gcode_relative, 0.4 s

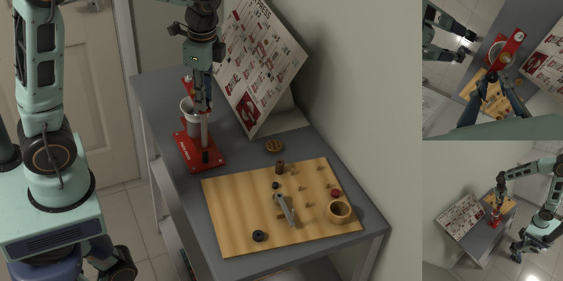R 405 93 238, 0 0 -100, 67 74 0, 28. Base. Camera 82 -848 1089, 24 66 -71, 94 -35 -1

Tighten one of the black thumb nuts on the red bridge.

G91 G1 X0.3 Y-0.1 Z-0.3 A0.0 B0.0 C-45.8 S15.9
